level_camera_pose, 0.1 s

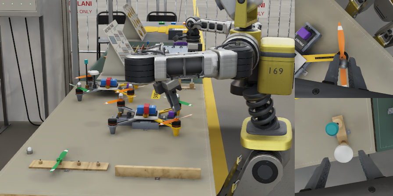R 218 507 2275, 0 100 0, 8 0 100, 58. L 100 509 1625, 34 93 16, 44 0 -90, 18. Base. Camera 619, 0 28 96, 100 0 0
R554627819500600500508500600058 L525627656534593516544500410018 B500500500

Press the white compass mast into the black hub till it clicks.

R555632819500600500508500600058 L526630657534593516544500410000
